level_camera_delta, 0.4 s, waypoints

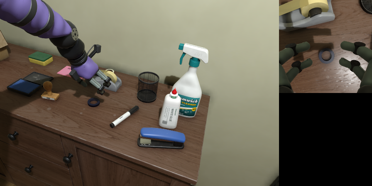R -134 446 610, 22 91 34, 84 0 -55, 53, tips 18 -35 135, 18 35 134, -18 35 134, -18 -35 134. Camera 518, 4 61 79, 100 -7 0

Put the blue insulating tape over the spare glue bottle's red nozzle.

R502562500500500500501t500500500i500500500m500500500r500500500
